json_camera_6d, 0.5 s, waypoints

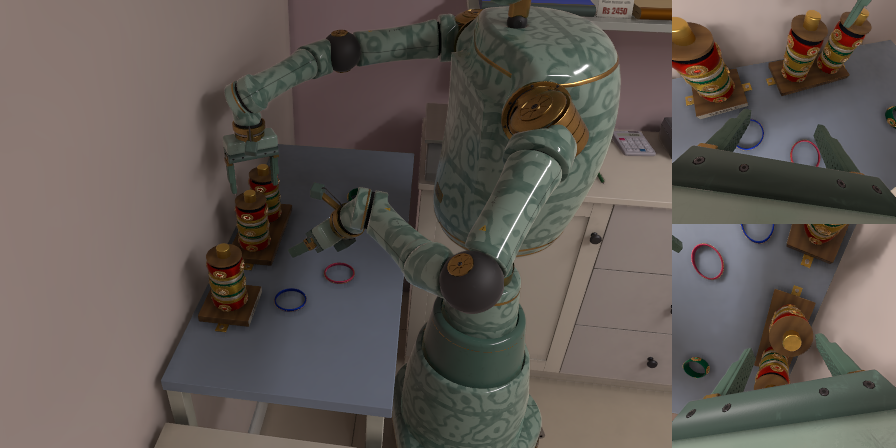R -186 -93 1343, 0 81 58, -92 22 -31, 85. L -54 36 1259, -56 29 78, 64 -44 63, 88. Base. Camera 896, 0 -81 -58
{"right": {"position": [-0.186, -0.093, 1.343], "rotation": [0.384, 0.537, -0.751, -0.923, 0.220, -0.314], "gripper": 0.085}, "left": {"position": [-0.054, 0.036, 1.259], "rotation": [-0.527, -0.848, -0.058, 0.642, -0.442, 0.626], "gripper": 0.088}, "base": [0.000, 0.000, 0.000]}

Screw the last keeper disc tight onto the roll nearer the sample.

{"right": {"position": [-0.109, -0.126, 1.341], "rotation": [0.673, 0.428, -0.603, -0.740, 0.386, -0.552], "gripper": 0.085}, "left": {"position": [-0.054, 0.035, 1.259], "rotation": [-0.527, -0.848, -0.058, 0.642, -0.441, 0.627], "gripper": 0.089}, "base": [0.000, 0.000, 0.000]}
